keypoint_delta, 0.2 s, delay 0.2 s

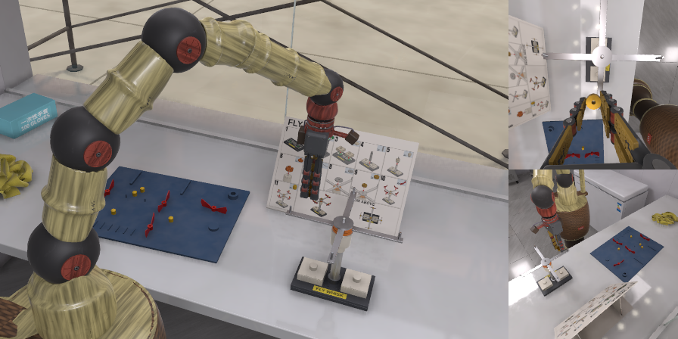R 179 801 1135, -1 100 1, -27 1 -96, 29. Base. Camera 1094, 2 55 83, 100 -4 0

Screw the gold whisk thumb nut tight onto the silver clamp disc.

R567497461484501492515500507 B500500500
